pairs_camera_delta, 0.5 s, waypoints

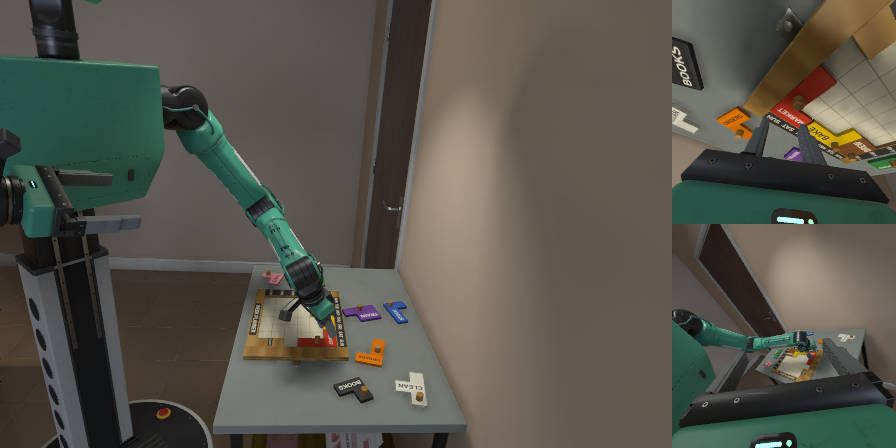R -337 -37 614, 66 -5 75, 64 57 -52, 110. L -25 287 1101, 28 79 54, -56 -32 76, 42. Base. Camera 727, 7 -93 -36

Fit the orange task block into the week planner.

R: position x=+0 y=+0 z=+0 rotation rx=+0.0 ry=+0.0 rz=-0.1 | L: position x=+61 y=+4 z=-1 rotation rx=-2.9 ry=+32.7 rz=+13.5 | base forward=+0 left=+0 turn_left=+0.0
